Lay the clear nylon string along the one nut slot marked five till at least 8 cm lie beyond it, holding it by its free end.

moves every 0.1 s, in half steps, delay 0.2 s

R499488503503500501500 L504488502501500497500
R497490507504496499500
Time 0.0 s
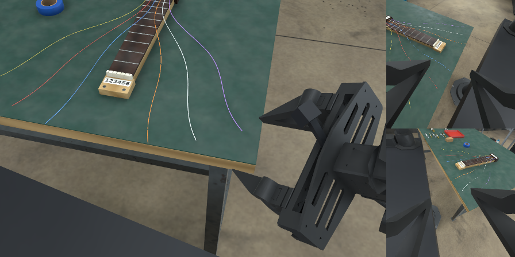C550 R518580313440553560554470579066 L418591367578562509500514401066

R494492513507490496500
R490498528511478488500
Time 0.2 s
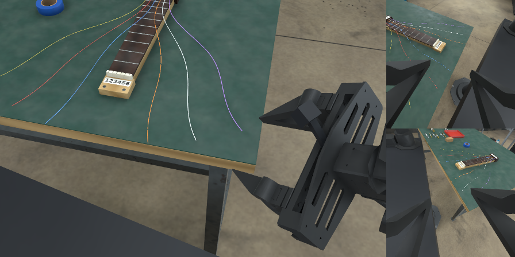C550 R518580313440553560553470579066 L418591366578562509500514401066

R484504544517464479500
R478510561520450469500
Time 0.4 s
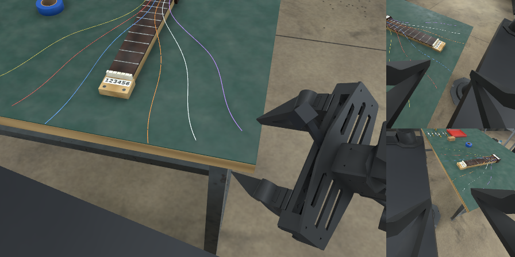C550 R517581313439554559550468581066 L418591366578562508500514401066

R473514571524442464500
R472518577525436462500
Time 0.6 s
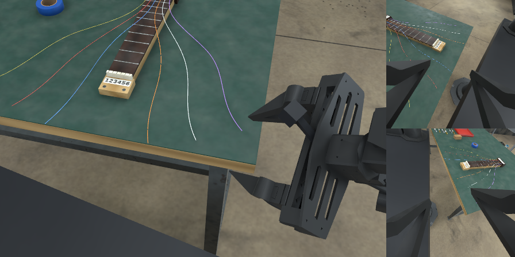C550 R516583316437556554538461584066 L418591366578562508500514401066

R471522579527432461500
R471526579527430458500
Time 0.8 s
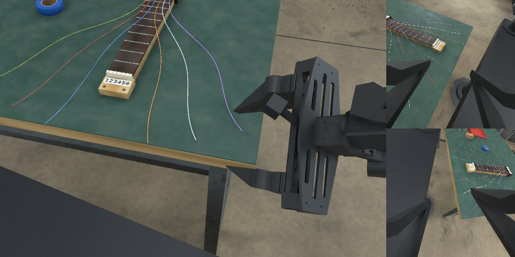C550 R514586321435560547518453586066 L418591366578562508500514401066

R473528578526430456500
R475532577528430455500
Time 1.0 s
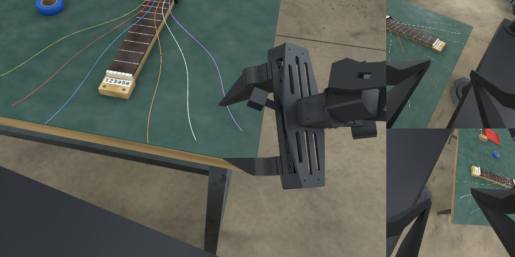C550 R512589327434565538495446584066 L418591366578562508500514401066

R472534574528428455492
R472536574529428457500
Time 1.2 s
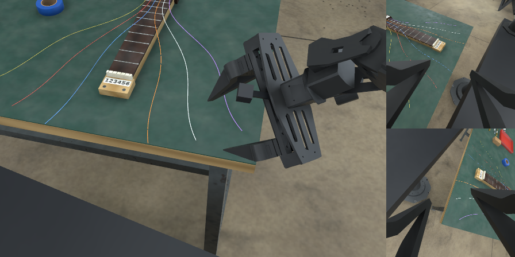C550 R510592333436571530473443578066 L418591366578562508500514401066

R474538573529428457492
R475542570529428457500
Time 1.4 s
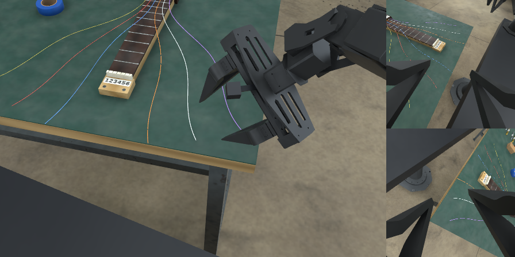C550 R508596338440577522451443566058 L418591366578562508500514401066

R476546569529428454492
R479550565529428454500
